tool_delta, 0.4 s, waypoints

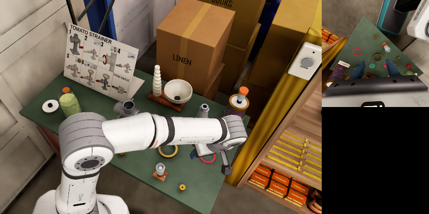R 152 807 397, -18 97 18, -95 -13 -29, 60. Camera 1111, 1 81 59, 100 -2 0

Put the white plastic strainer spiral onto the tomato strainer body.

R350481559489484471500
